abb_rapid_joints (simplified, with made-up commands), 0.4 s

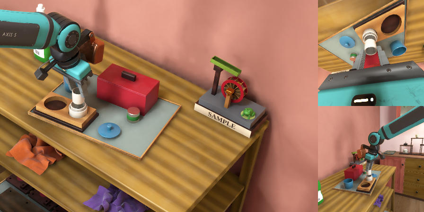R joints 4 2 114 0 47 -1, 705 -39 118, 30 -1 -96, 6 100 0, 35. Camera -206 -829 1032, 68 39 -62, 56 -83 9
MoveAbsJ [3.6,1.6,113.7,0.3,47.3,-0.5], v10, fine, tool0;
g_MoveTo 34.9;

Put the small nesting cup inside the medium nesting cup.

MoveAbsJ [3.4,1.8,114.3,0.3,46.4,-0.4], v20, fine, tool0;
g_MoveTo 30.7;
